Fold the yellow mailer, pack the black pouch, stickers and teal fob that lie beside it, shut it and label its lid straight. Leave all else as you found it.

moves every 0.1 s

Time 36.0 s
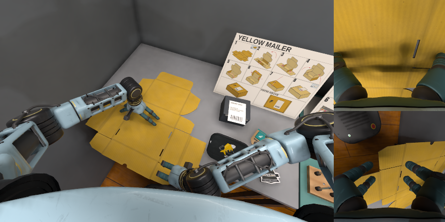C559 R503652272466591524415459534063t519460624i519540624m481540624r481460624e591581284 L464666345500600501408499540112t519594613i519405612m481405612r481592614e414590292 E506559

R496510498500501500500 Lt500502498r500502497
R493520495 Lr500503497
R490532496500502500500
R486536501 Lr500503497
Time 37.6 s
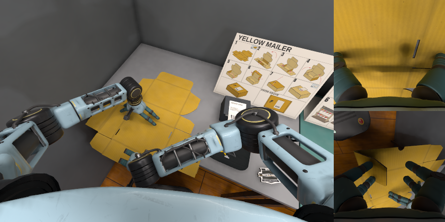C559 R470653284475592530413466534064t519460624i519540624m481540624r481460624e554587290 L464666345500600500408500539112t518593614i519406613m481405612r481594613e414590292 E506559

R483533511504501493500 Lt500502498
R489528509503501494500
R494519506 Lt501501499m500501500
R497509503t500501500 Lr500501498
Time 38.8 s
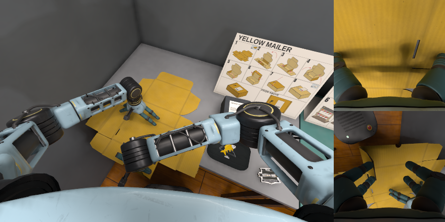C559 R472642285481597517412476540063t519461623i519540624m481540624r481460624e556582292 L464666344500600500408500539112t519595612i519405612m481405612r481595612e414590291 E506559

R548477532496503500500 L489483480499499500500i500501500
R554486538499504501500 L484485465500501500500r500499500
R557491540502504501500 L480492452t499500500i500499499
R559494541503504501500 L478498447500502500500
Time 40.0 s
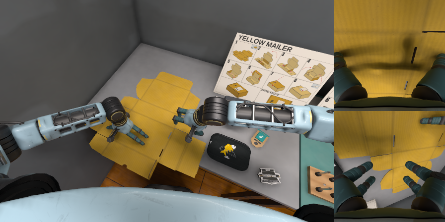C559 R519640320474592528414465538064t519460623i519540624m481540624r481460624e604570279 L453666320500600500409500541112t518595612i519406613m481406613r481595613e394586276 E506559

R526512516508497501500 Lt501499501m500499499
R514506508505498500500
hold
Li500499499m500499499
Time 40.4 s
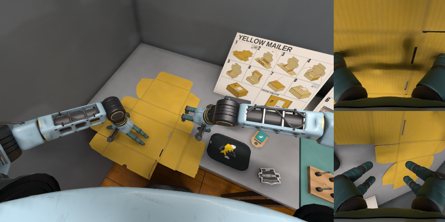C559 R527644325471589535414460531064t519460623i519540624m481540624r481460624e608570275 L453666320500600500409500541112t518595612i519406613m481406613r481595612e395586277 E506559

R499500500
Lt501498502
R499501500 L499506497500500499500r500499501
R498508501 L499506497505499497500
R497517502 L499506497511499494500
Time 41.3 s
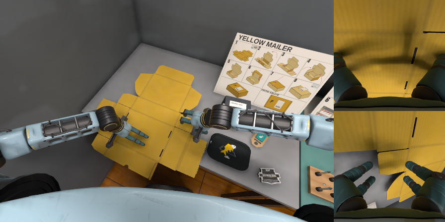C559 R527653327471589535414460531064t519460623i519540624m481540624r481460624e605574276 L453666320508598517409500541112t518596612i519405612m481405612r481595612e390584271 E506559

R490519506
R482510509
R474497512 Lt501495504
R469486514 L500506499499499500500
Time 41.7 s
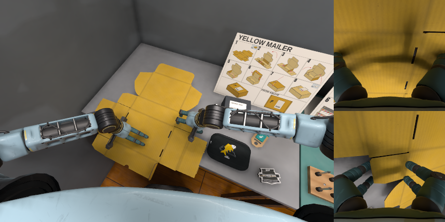C559 R523657329471589534413460530064t519460623i519540624m481540624r481460624e601576279 L453666320509598520409500541112t518596612i519405612m481405612r481595612e389583270 E506559

R465475516499500501500 L500506499494499502500r500497503
R461471517498500501500 L500506499488499505500t501496503
R457474520495500501500 L501505499483499506500
R453483522491501501500 L501505499481499507500m500501501r500497503
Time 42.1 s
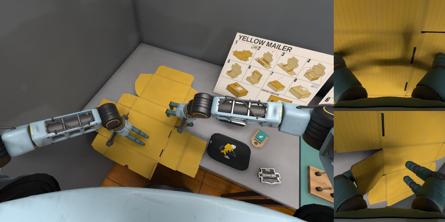C559 R512650334470590533414460531064t519460623i519540624m481540624r481459624e593576286 L453666320505599512409500541112t519593614i519405612m481404612r481595612e391584273 E506559

R451497522488501501500 L501505498485500505500t501498501i500501500
R452510520487501500500r500502500 Lt501499501i500501501
R459520516487500499500e441507516 Lm500502502r500496503
R468525512489500498500t500502501 Lt501500500i500499499m500502502
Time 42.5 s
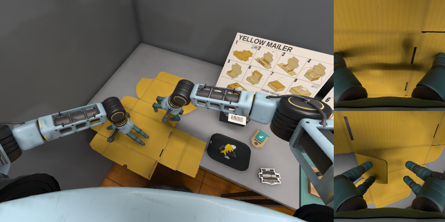C559 R496652341471594519414466537065t519459623i519540624m481540624r481460624e576577292 L453666320500600500409500541112t519594613i519405613m481404612r481595612e395586276 E506559

R478524508491500498500 Lt500499500
R486519505494501498500t500502500 Lm500503502
R492512503
R497504501 Lt500502498m500503502
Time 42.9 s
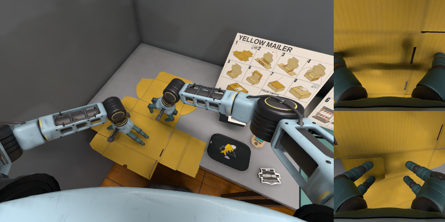C559 R492658343473595513413470540063t519461624i519540624m481540624r481460624e565579293 L453666320499600500409499541112t519592615i519405613m481406613r481593614e395586277 E506559

R505489497t500501500
R512473493500500499500t500500499 Lr500499501
R519455486498500495500t500499500 Lt500502498m500501501
R520446477495500490500 L500504498r500499501
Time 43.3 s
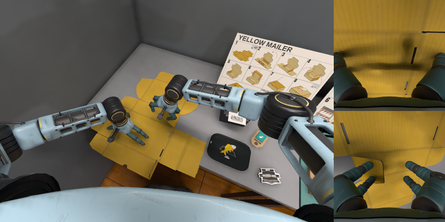C559 R495650340475596512413472540063t519460623i519540624m481540624r481460624e569577294 L453666320500600500409500541112t519594613i519406613m481406613r481594613e395586277 E506559

R513454462493500485500e512471510 L499493498
R504470449491500481500 L497479497t499502499m500501501
R497488445491500481500 L488463495499500497500
R493498449492499484500 L477451492498500495500t500501499m500500499r500499500
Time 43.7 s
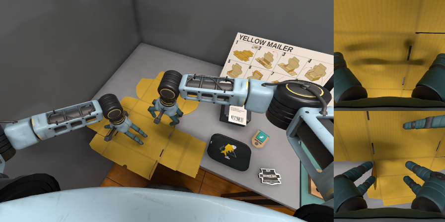C559 R497641326493600504410492542064t519460624i519540624m481540624r481460624e571569296 L451660318501600499409502541112t518595612i519406613m481407614r481593614e393584275 E506559

R495502464495499489500 L463451487497500493500t500499500m500499499r500501499
R497502479 L454456484496500492500
L454465484495500491500
R501500496499500499500 L460472486496500492500t500503498
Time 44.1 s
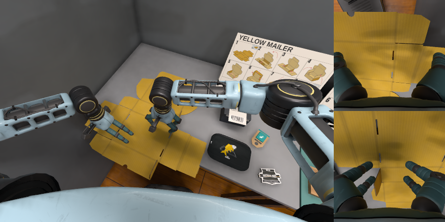C559 R496641320500600501409499541064t519460624i519540624m481540624r481460624e568569297 L440648315509600496409510540112t518591616i519406613m481406613r481593614e382570268 E506559

R501500498 L473482490
hold
hold
hold
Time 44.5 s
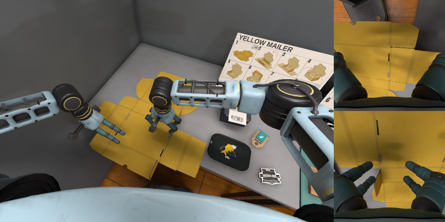C559 R496641319500600500409500542064t519460624i519540624m481540624r481460624e568569297 L434644312513599494410515540112t518595613i519406613m481406613r481594613e378562263 E506559

L500499499
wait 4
R502499498
hold
hold
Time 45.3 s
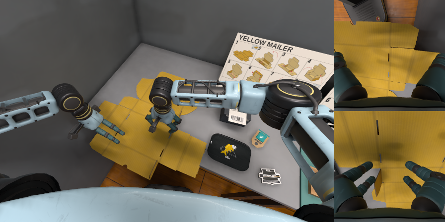C559 R496641319500600500409500541064t519460624i519540624m481540624r481460624e568569297 L434643312513599493410515540112t518595613i519406613m481406613r481594613e378562263 E506559

hold
hold
Lt500498501i500501501m500501501r500499501
Lt500492506i500507506m500507506r500493506
Lt500482513i500517513m500517513r500483513
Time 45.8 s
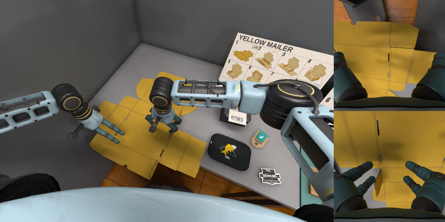C559 R496641319500600500409500541064t519460624i519540624m481540624r481460624e568569297 L434643312513599493410515540112t518592615i519407614m481407614r481592615e378562263 E506559

Lt500477516i500524516m500524516r500476516
Lt500479512i500522513m500522513r500478513
hold
hold
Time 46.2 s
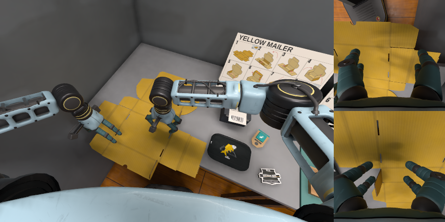C559 R496641319500600500409500541064t519460624i519540624m481540624r481460624e568569297 L434643312513599493410515540112t518567631i519431630m481431630r481569630e378562263 E506559

hold
hold
R497506499t500490507i500512507m500512507r500488507 L491504497499500495500t500488500i500513500m500513500r500487500
R493513499t500482507i500515507m500515507r500485507 L479510495498500490500
R488521500i500514506m500514506r500486506 L465517493497500484500t500489500m500511500
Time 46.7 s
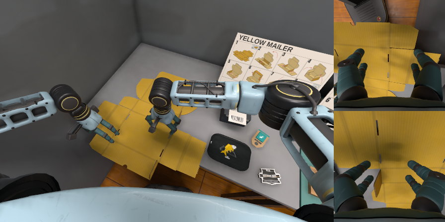C559 R495643319500600500409500541082t519450629i519548629m481548629r481452629e566570297 L431645312517598492410518540098t518557631i519442632m481442632r481558632e377561262 E506559

R485526500t500492502i500510502m500510502r500490502 L456520492497501480500t500489499i500510499m500510499r500490499
R483529501 L456519493498500481500t500489497i500511500m500511500r500489500
R484529500 L461516495499500483500t500489492i500512495m500511495r500489495
R488526500 L474510497t500494494i500509494m500509494r500491494
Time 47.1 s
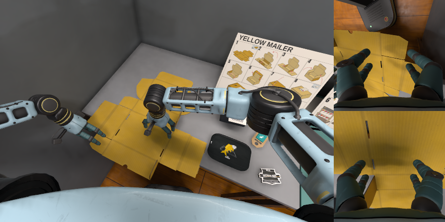C559 R491651320500600500409500542100t519442631i519558631m481558631r481442631e560574296 L420651310536593489416537540073t518543628i519454631m481454631r481546631e376556258 E506559

R492521499 Lt500497495i500506493m500506493r500494493
R497518499 Lt500496500i500507500m500507500r500493500
R499515499 Lt500499499i500501497m500501497r500499497
R500514499 Lm500500498r500500498
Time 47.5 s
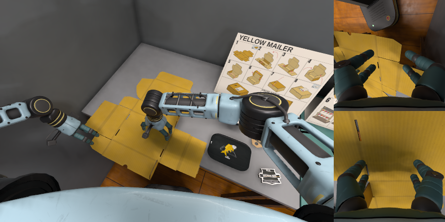C559 R489657320500600500409500541100t519442631i519558631m481558631r481442631e557578294 L416652309541591489418541540060t518539624i519462626m481462626r481538626e375555257 E506559

R500513499
R500512499 Lt500501500i500499499
R501511499
R501508499e496501499
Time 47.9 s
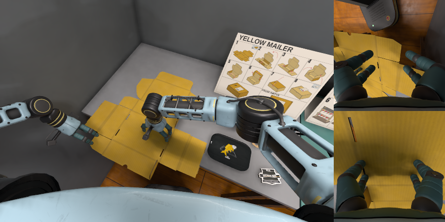C559 R488661320500600500409500541100t519442631i519558631m481558631r481442631e555579293 L416652309540591489418541540063t518540624i519460623m481460624r481540624e375555257 E506559

hold
hold
hold
Ri500499500m500499500r500501500
hold
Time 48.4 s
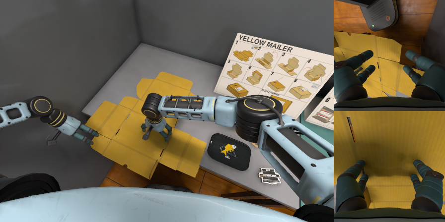C559 R488662320500600500409500541100t518442631i519558631m481558631r481442631e555579294 L416652310540591489418541540063t518540624i519460624m481460623r481540624e375556258 E506559

Rr500501501
Ri500499501m500499501
L501499500
hold
Rr500502500
L501499500
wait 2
L502513499
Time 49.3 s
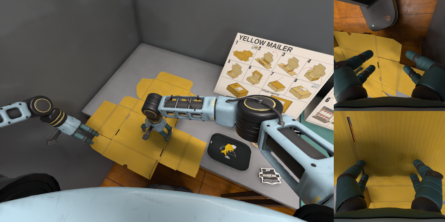C559 R488662320500600500409500541100t518442631i519558631m481558631r481442631e555579294 L416652310540591489418541540063t518540624i519460624m481460623r481540624e375556258 E506559

L503526498
L507537496
L512537493
Rr500502501 L521523489
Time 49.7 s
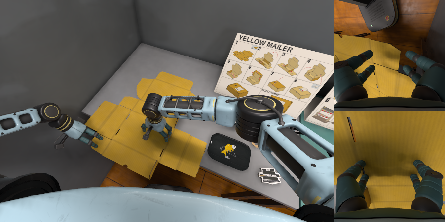C559 R488662320500600500409500541100t518442631i519558631m481558631r481442631e555579294 L418662309541591489418542540063t518540624i519460624m481460623r481540624e377562259 E506559

L528503486
Ri500498500m500498500 L530478486
L529460486
L532454484
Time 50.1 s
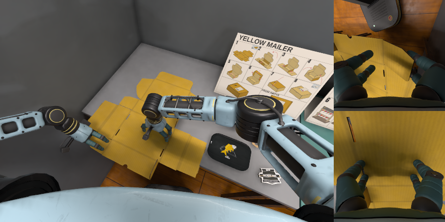C559 R488662320500600500409500541100t518441631i519558631m481558631r481441631e555579294 L427657305540591489418541540064t518540624i519460624m481460623r481541623e376560259 E506559

L538458480
Rt501502501 L545474474503500500500
L549491471506500500500
Rr500503501 L547510470509499501500
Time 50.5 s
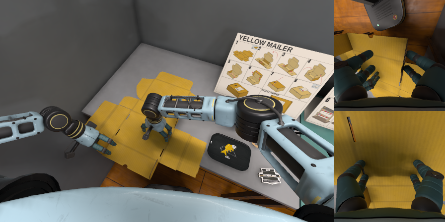C559 R488662320500600500409500541100t519442631i519558631m481558631r481442631e554579294 L439649298539592493417538541064t518540624i519460624m481460623r481541623e375554256 E506559

L544524474510499501500
L536531481510499501500
Rr500503500 L529534488510499501500
Rt500502500i500498501m500498501 L521531494509499501500t500499500e508528505
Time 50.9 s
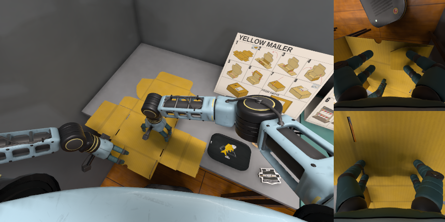C559 R488662320500600500409500541100t519442631i519558631m481558631r481442631e554579294 L450658293538593503416533544064t518540624i519460624m481460623r481540623e376562257 E506559

L515526497507499501500
L509517499
L507510499
L501496501497501501500
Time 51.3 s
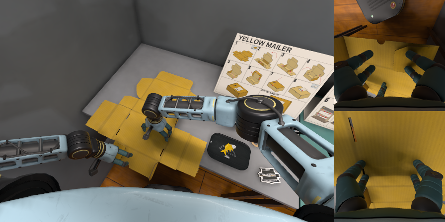C559 R488661321500600501409499542099t518442631i519557631m481559631r481443631e555579295 L452662293536593510415528544063t518540624i519460624m481460623r481542621e378567259 E506559

Rr500502501 L496481502493501502500r500497503
L491466504490501504500
Rm500498501 L487454505489501506500t500501500
Ri500499501 L485446507489500509500
